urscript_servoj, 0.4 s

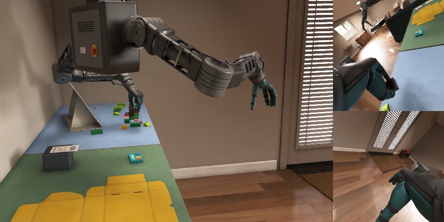R joints 0 65 -6 114 48 -61 28, 506 -407 1020, 0 0 -100, 100 0 0, 96, tips 15 -12 123, 21 106 124, 4 106 125, -13 107 122. L joints -25 51 8 114 84 -71 -71, 338 334 911, 1 -1 -100, -22 98 -1, 15, tips 15 -25 124, 15 -67 125, 7 -45 63, -10 -42 56. Torso joints 547. Base. Camera -651 -1224 1334, 60 77 -23, 78 -62 -3
servoj([-0.0074, 1.1315, -0.1035, 1.9898, 0.8407, -1.0664, 0.4845]) # right
rq_move(0) # right
set_thumb([0.015, -0.012, 0.123]) # right
set_index([0.021, 0.106, 0.124]) # right
set_middle([0.004, 0.106, 0.125]) # right
set_ring([-0.013, 0.107, 0.122]) # right
servoj([-0.4322, 0.8856, 0.1370, 1.9919, 1.4721, -1.2472, -1.2335]) # left
rq_move(215) # left
set_thumb([0.015, -0.025, 0.124]) # left
set_index([0.015, -0.067, 0.125]) # left
set_middle([0.007, -0.045, 0.063]) # left
set_ring([-0.010, -0.042, 0.056]) # left
set_torso([0.547])
set_base([0.000, 0.000, 0.0000])

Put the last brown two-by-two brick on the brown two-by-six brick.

servoj([-0.0060, 1.1314, -0.1045, 1.9900, 0.8397, -1.0679, 0.4848]) # right
servoj([-0.3350, 0.9148, 0.2633, 1.7239, 1.5383, -1.2421, -1.1743]) # left
rq_move(254) # left
set_thumb([0.016, -0.039, 0.121]) # left
set_index([0.017, -0.053, 0.122]) # left
set_ring([-0.010, -0.042, 0.057]) # left
